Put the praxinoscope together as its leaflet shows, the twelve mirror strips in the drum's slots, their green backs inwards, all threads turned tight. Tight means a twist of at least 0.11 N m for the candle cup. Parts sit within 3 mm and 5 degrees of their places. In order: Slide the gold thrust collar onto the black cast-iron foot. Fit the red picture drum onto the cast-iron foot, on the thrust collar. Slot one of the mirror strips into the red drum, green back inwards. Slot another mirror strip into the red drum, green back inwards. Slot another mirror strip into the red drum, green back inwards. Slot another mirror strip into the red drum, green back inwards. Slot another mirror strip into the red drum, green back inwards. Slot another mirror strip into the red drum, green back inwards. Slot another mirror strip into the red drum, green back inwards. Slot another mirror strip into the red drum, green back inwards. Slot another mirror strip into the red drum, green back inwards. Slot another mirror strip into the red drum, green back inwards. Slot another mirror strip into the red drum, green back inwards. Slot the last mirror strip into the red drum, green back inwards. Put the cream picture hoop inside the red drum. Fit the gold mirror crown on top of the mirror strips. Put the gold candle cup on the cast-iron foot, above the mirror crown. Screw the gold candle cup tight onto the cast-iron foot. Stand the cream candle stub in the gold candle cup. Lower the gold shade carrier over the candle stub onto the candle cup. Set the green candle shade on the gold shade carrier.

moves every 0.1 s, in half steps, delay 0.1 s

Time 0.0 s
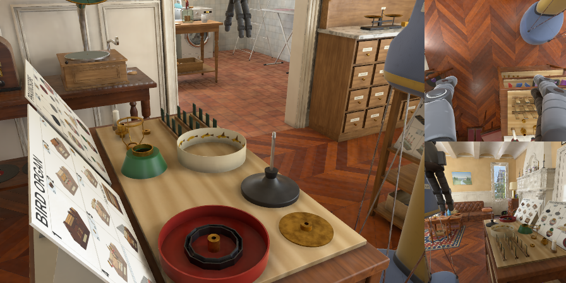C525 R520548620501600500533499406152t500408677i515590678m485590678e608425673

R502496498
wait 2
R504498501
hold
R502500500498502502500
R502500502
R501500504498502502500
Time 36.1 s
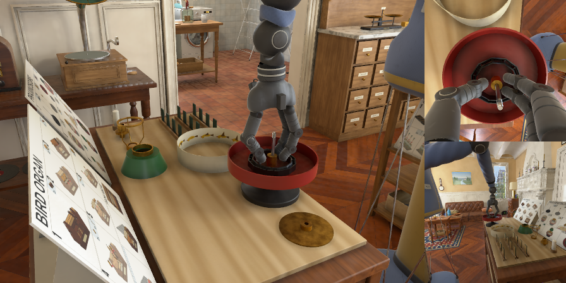C525 R531590438506600500593495537028t500474677i515525678m485524678e517464539

R502412500e514446511
R503400503
R493418523498500500500
R476460560493500496500
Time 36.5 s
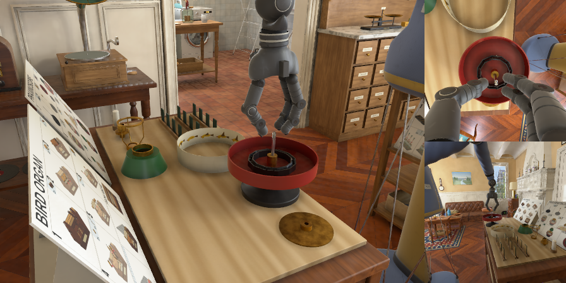C525 R531573440505600499593496537028t500474677i515525678m485524678e520452545

R463496590487500495500
R459514599485498495500e488530645
R461518600485498495500e497532641
R462518594485498493500e504536638
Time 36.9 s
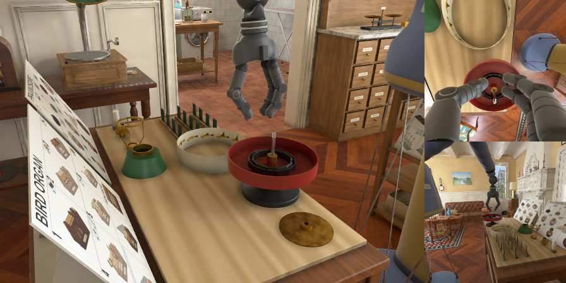C525 R521576463510599487592496539028t500474677i515525678m485524678e518457574

R464520594485498493500e510542636
R462520596485500495500e519542635
R461520598485500495500e525542633
R461518600485500495500e531542624
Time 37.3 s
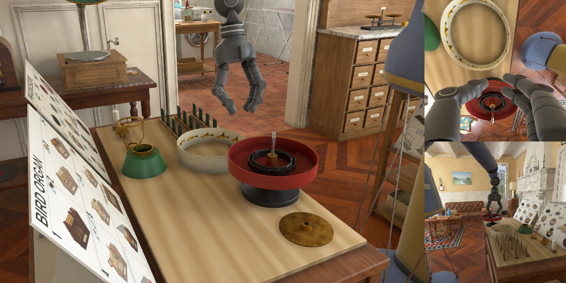C525 R514580481514596477592496540028t500474677i515525678m485524678e522465604

R461520600487498495500e535542617
R462520596484498496500e541540610
R462520596485500495500
R461518598485500495500
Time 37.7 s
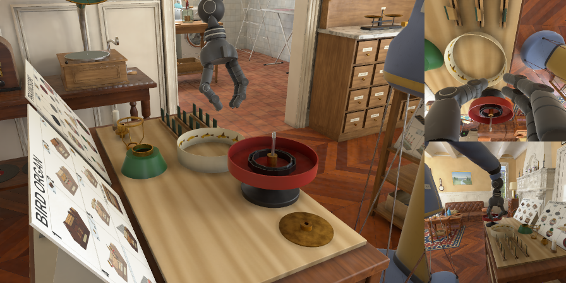C525 R505584502518592466591497541028t500474677i515525678m485524678e531473628

R461520598487498495500
R462518596486498497500e546530578
R462518596485500495500e544528567
R461520598485500495500e543528563
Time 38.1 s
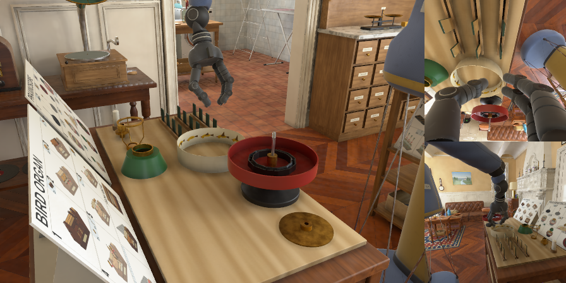C525 R496589524522587457591498542028t500474677i515525678m485524678e541480646

R461520598487500495500e536528549
R462520596487498495500e531526544
R462520596485498495500e525522532
R462520596484498496500e522520528
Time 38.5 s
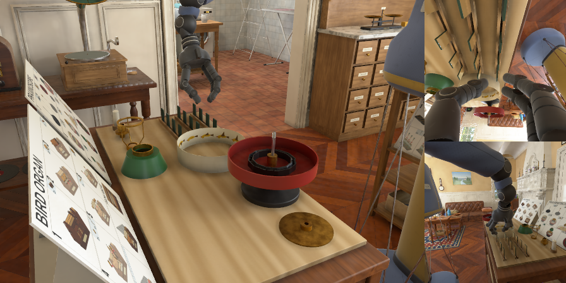C525 R487594545527581447590499543028t500474677i515525678m485524678e549485656

R466516589486500497500e516518518
R470514579489500495500e505514505
R476512562493500496500
R484508544494500499500
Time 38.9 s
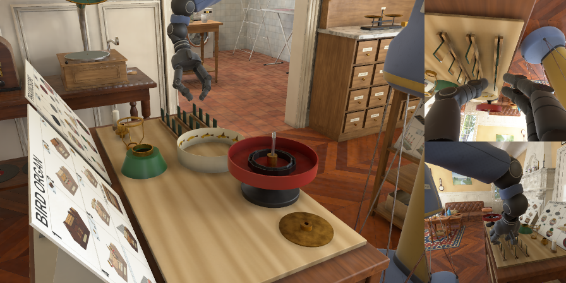C525 R480597562529574440590500544028t500474677i515525678m485524678e552487659

R492504527496500499500
hold
hold
hold
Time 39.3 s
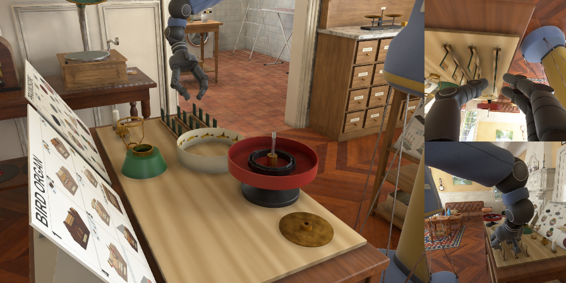C525 R479598566530573438590500544028t500474677i515525678m485524678e552488660

hold
hold
R502510500t500505500i500496500m500496500
R502522498
R504534499i500496500m500496500
